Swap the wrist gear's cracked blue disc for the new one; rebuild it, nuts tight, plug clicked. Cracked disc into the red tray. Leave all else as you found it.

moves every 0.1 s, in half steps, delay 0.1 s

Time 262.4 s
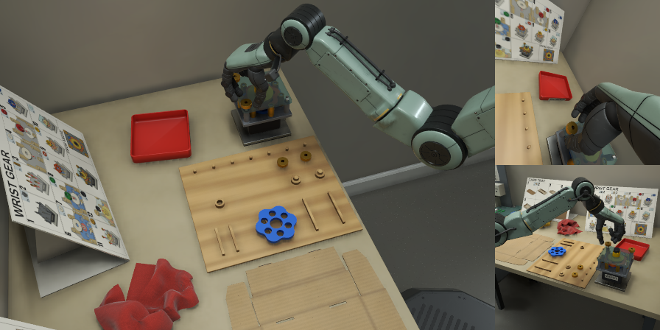C551 R494703467500600500416499554035t519528649i531582650m508582649r487548580e588676408

R500514500500504500500t500502500
R501506498500526500500
R501502498500550500500
R500500500500560500500
R498500499501564498500
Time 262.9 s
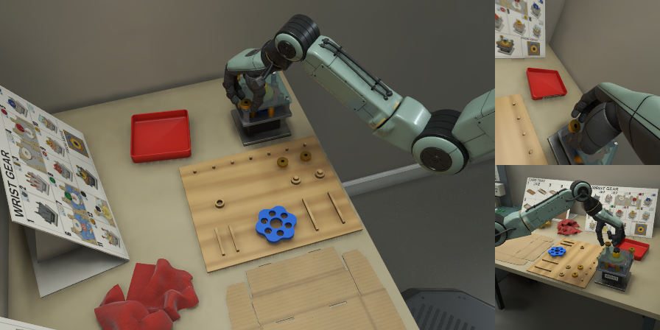C551 R494706467499600500432500573032t519531649i531582650m508582649r487548580e588676405

R498500499501566498500
R500500500501566498500
R500498500501566498500
R500498500501568498500
R500498500501570498500
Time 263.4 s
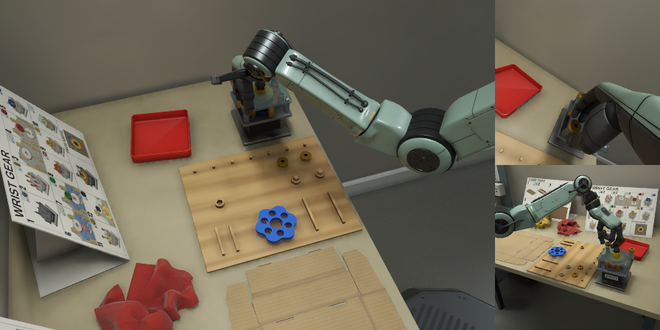C551 R494706467500600500488500599032t519531649i531582650m508582649r487548580e579672402

R498498499501570498500
R500500500500570500500
R500500500500568500500
R500498500499562497500
R500498500499556497500
